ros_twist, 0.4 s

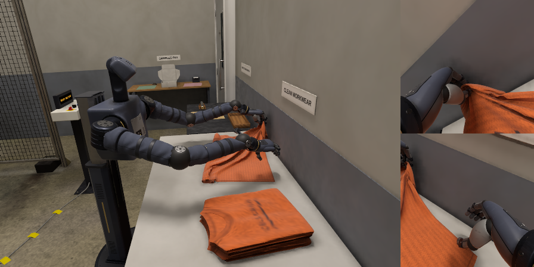R 755 69 931, 20 43 -88, 85 38 38, 60, tips 15 9 124, 21 84 125, 4 84 125, -12 85 122, -28 87 109. L 759 461 953, 39 8 -92, -90 -19 -40, 0, tips 16 -49 122, 19 -61 126, 3 -56 126, -13 -52 122, -27 -53 109. Base. Camera 635 -1105 1499, -17 92 -36, 99 16 -5

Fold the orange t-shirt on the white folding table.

right_twist: {linear: {x: 0.000, y: 0.000, z: 0.000}, angular: {x: 0.00, y: 0.00, z: 0.00}}
right_gripper: {position: 0.060}
right_thumb: {thumb_x: 0.000, thumb_y: 0.000, thumb_z: 0.000}
right_index: {index_x: 0.000, index_y: 0.000, index_z: 0.000}
right_middle: {middle_x: 0.000, middle_y: 0.000, middle_z: 0.000}
right_ring: {ring_x: 0.000, ring_y: 0.000, ring_z: 0.000}
right_little: {little_x: 0.000, little_y: 0.000, little_z: 0.000}
left_twist: {linear: {x: -0.003, y: 0.000, z: 0.008}, angular: {x: 0.00, y: 0.00, z: 0.00}}
left_gripper: {position: 0.000}
left_thumb: {thumb_x: 0.000, thumb_y: 0.000, thumb_z: 0.000}
left_index: {index_x: 0.000, index_y: 0.000, index_z: 0.000}
left_middle: {middle_x: 0.000, middle_y: 0.000, middle_z: 0.000}
left_ring: {ring_x: 0.000, ring_y: 0.000, ring_z: 0.000}
left_little: {little_x: 0.000, little_y: 0.000, little_z: 0.000}
cmd_vel: {linear: {x: 0.000, y: 0.000}, angular: {z: 0.000}}
